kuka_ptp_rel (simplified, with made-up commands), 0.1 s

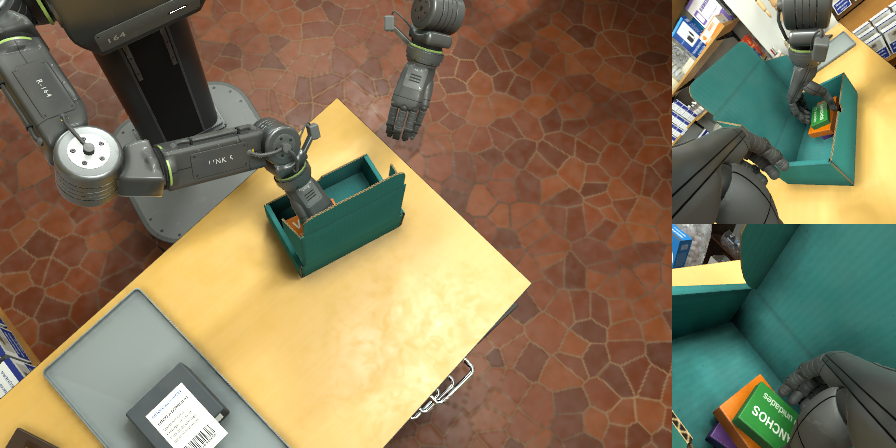R joints 87 2 -109 86 48 -66 90, 526 106 47, 0 0 -100, 99 17 0, 52, tips 12 7 105, 18 71 105, 3 72 105, -10 72 102, -23 72 93. L joints 80 86 -90 111 114 -41 -40, 463 313 130, 11 -14 -98, -62 76 -17, 57, tips 12 -5 104, 18 -74 105, 4 -74 105, -11 -75 102, -23 -76 91. Torso joints 645. Base. Camera 914 -105 1184, -30 19 -94, 52 86 1

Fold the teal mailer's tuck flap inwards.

R: PTP_REL {A1 0.59, A2 0.37, A3 0.27, A4 1.03, A5 0.00, A6 -0.41, A7 0.11}
R: GRIP(52.1)
L: PTP_REL {A1 0.70, A2 0.53, A3 0.54, A4 1.29, A5 -1.74, A6 0.94, A7 3.43}
L: GRIP(55.1)
L: SET_thumb({thumb_x -0.1, thumb_y -3.5, thumb_z 0.0})
L: SET_index({index_x 0.0, index_y 3.1, index_z 0.0})
L: SET_middle({middle_x 0.0, middle_y 3.0, middle_z 0.0})
L: SET_ring({ring_x 0.1, ring_y 1.8, ring_z 0.0})
L: SET_little({little_x 0.0, little_y 3.4, little_z 0.0})
